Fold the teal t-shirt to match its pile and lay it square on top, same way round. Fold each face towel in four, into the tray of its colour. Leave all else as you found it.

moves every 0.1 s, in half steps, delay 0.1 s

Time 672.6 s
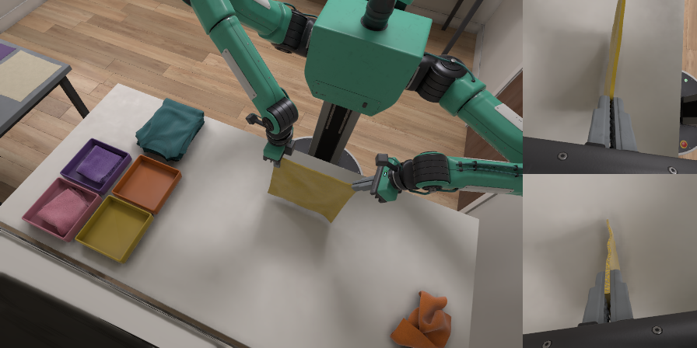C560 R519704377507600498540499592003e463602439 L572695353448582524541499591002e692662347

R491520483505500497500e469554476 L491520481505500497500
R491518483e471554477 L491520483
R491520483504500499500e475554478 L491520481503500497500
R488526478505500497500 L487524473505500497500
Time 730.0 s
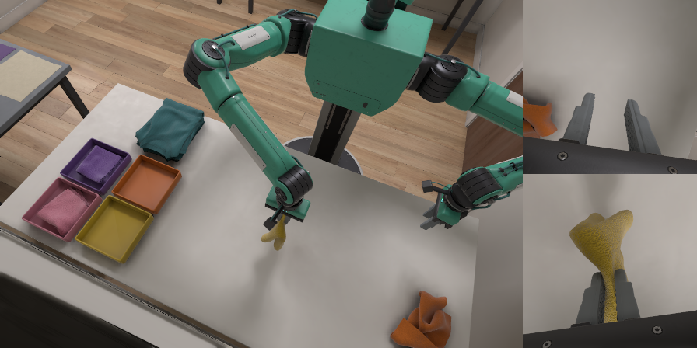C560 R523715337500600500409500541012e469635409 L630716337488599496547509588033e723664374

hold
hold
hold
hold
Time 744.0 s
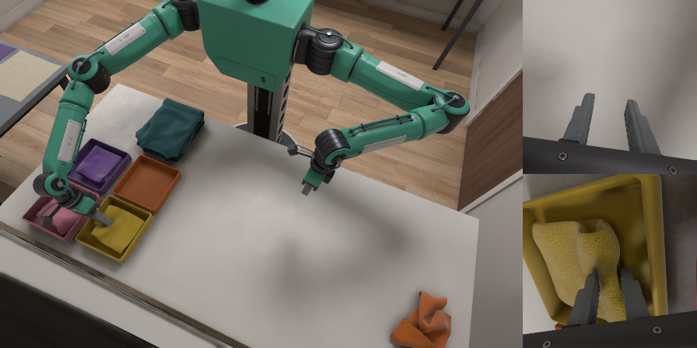C560 R377754347544587480420549535024e366681447 L543716363488599497547509588033e636664401

R496490505
R494490505501500502500
R494490505
R496484505501500502500
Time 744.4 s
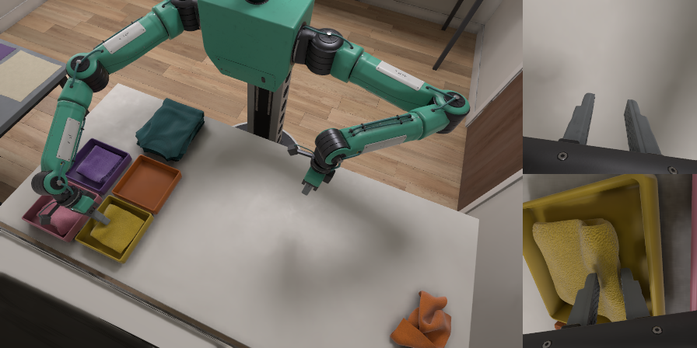C560 R376752347543588481419547536024e365680447 L543716363488599497547509588033e636664401

R494482507
R494480507501500502500
R493480504501500504500
R493478504
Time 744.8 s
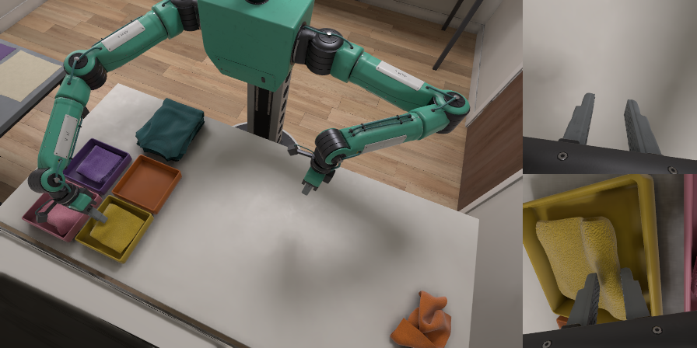C560 R375749348541589482418545536024e364677448 L543716363488599496547509588033e636664401

R494478507501500502509
R496472505504500507500
R502466501506500514513
R506462500507500519500
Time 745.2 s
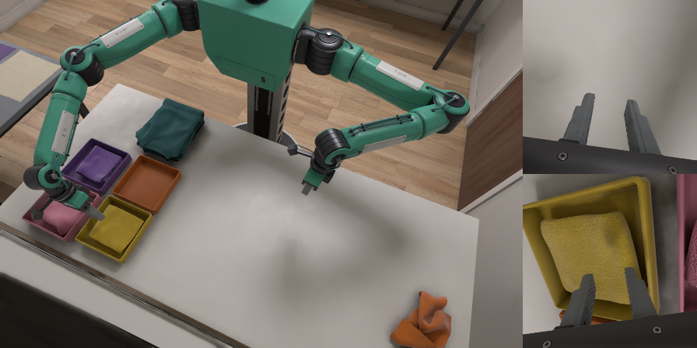C560 R374743348536592484416539537041e364673448 L543716363488599496547509588033e636664401

R506460500507500519509
R504460501508500517500
R508460500510500515513
R521464494512504514500
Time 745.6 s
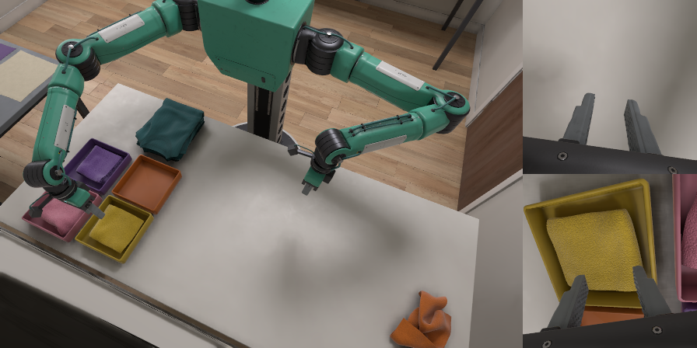C560 R375736348524597490412526539063e365665445 L543716363488599496547509588033e636664401

R535466487513510512512
R541468487516514511500
R543468488516514509512
R543470488516512509500
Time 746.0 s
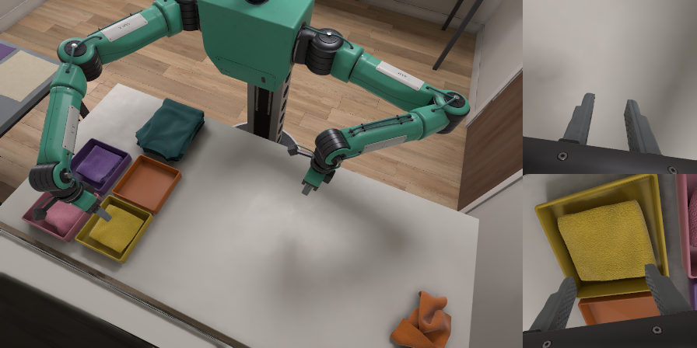C560 R384729344515599499414514549087e373660438 L543716363488599497547509588033e636664401

R543468488516512509513
R543466488516512509500
R541470489516512509500
R525480495510508507500
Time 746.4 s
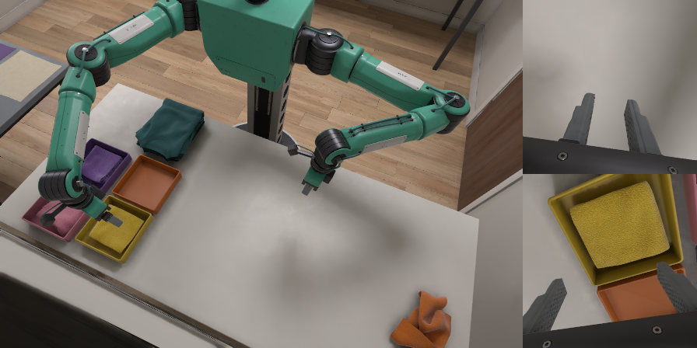C560 R393723341509599510418502557100e384657429 L543716363488599496547509588033e636664401

R508492500
hold
hold
hold
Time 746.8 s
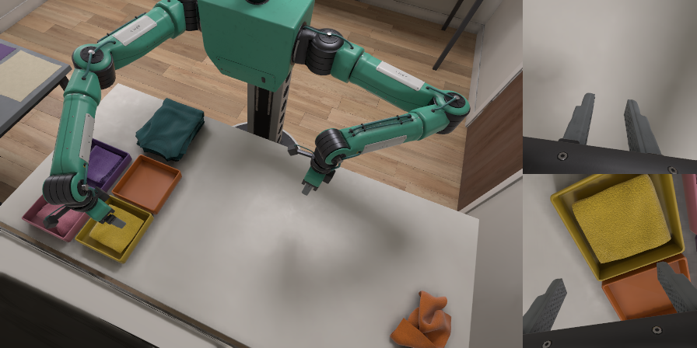C560 R393722341508599511419500558100e386656428 L543716363488599496547509588033e636664401

hold
R506510516493494502500
R511524533488488507500e454484536
R512530543485486508500e449482539
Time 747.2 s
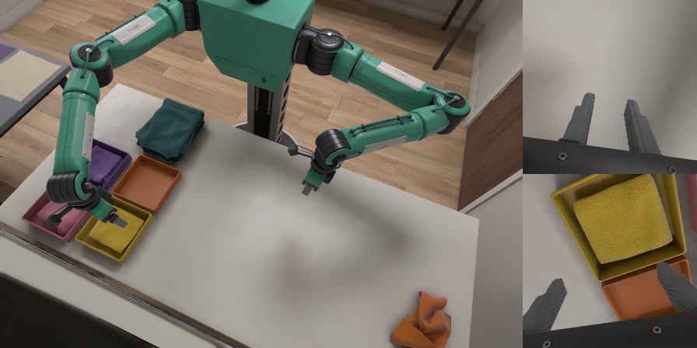C560 R395725344505600507416500555100e380655432 L543716363488599497547509588033e636664401

R514528544485486508500e456488535
R517528541485486508500e461498532
R517528541485486508500
R515528540486486506500
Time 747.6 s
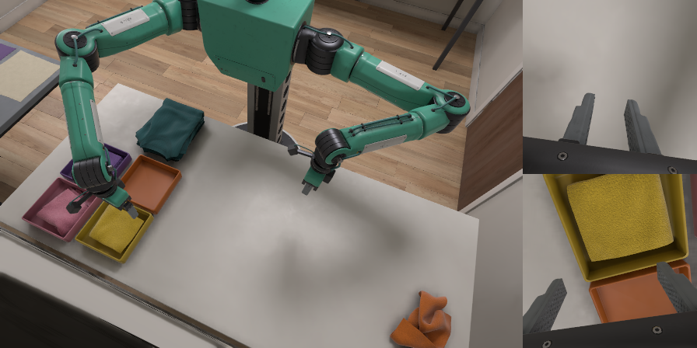C560 R399731352498600496411500546100e371652440 L543716363488599497547509588033e636664401

R514524538488486507500
R509516526493492504500
hold
hold
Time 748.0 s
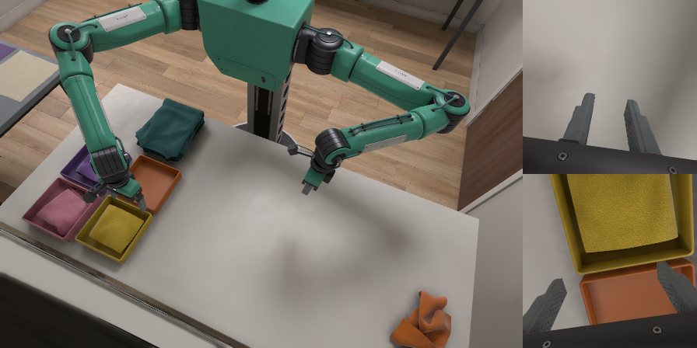C560 R401735357496599490409500540100e367652444 L543716364488599496547509588033e636664401

hold
R478502496502500501493
R459506490504500499500
R448510485506500500493
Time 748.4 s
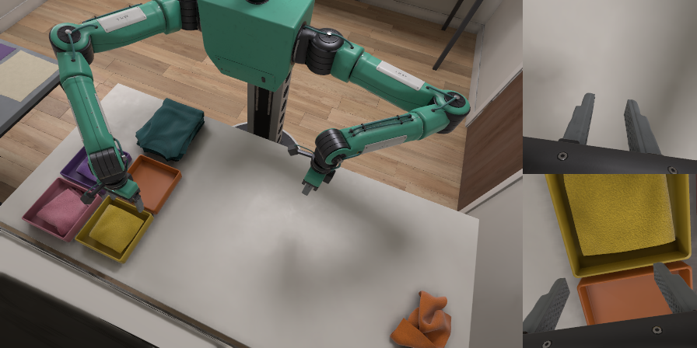C560 R397735355496600492409499540093e367653444 L543716363488599496547509588033e636664401

R448510485506500500500
R450510485506500502493
R450508485506500502500
R452510486506500500493
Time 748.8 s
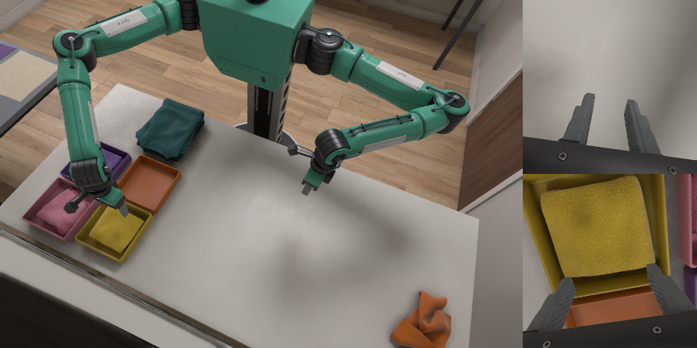C560 R386738352495600497409497540079e369657441 L543716363488599496547509588033e636664401

R450510485506500500500
R450510485506500502493
R454510486504500501500
R469512493502500501493
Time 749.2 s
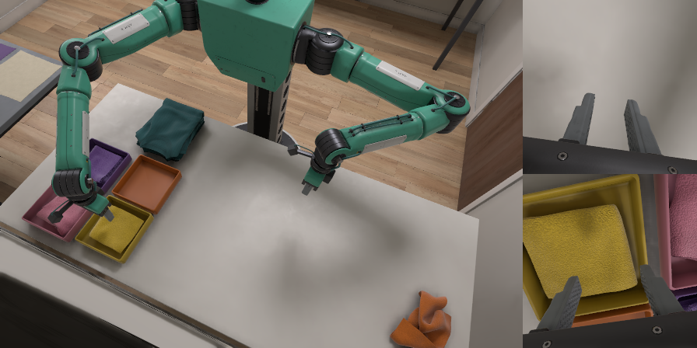C560 R376741348496600501409495540065e373661438 L543716363488599496547509588033e636664401

R485518500
R497522503500500500493
R497522503
R497522503499500502493
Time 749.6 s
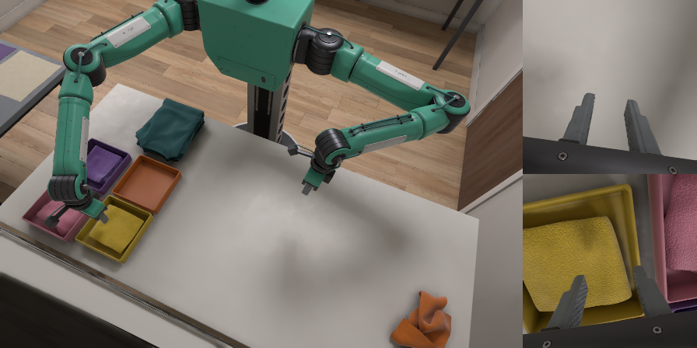C560 R374746348496600502409495540044e374664437 L543716363488599496547509588033e636664401

R496522505
R499512504500500500494
hold
hold
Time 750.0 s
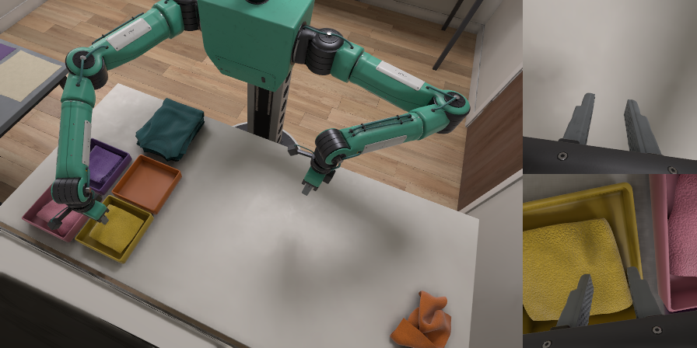C560 R374748348495600502409495540038e374666436 L543716363488599496547509588033e636664401

hold
R499506504
R499514502
R499518502
R501516502
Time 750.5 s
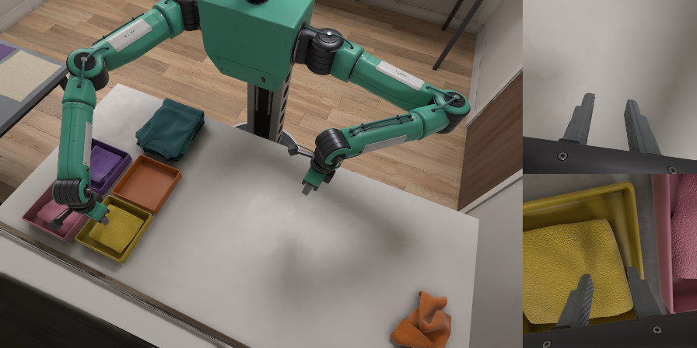C560 R374751348495600502409495540038e375668436 L543716363488599497547509588033e636664401

R501518504
R501518502
R502514501499500498500
R504508501497500495500
